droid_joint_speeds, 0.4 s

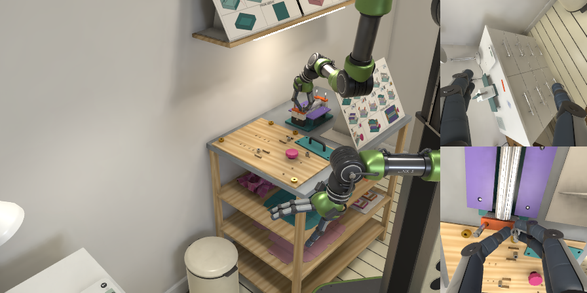R joints 87 4 83 31 -63 122, 148 -671 109, -4 0 -100, -79 61 3, 5, tips 0 -12 145, 12 10 146, -12 10 146. L joints -5 -26 121 0 -85 0, 416 191 198, 76 -7 -65, -64 6 -76, 126, tips 0 75 145, 12 -74 147, -12 -74 147. Torso joints 838. Base. Camera 657 1027 996, -6 -85 -52, -99 10 -6

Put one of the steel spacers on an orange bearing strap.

[-0.01, 0.01, -0.03, 0.00, 0.02, 0.00, 0.97, 0.000, -0.010, 0.003, 0.000, 0.010, 0.003, 0.000, 0.009, 0.004, 0.00, 0.00, 0.00, 0.00, 0.00, 0.00, 0.00, 0.000, 0.000, 0.000, 0.000, 0.000, 0.000, 0.000, 0.000, 0.000, 0.000, 0.000, 0.000, 0.000]
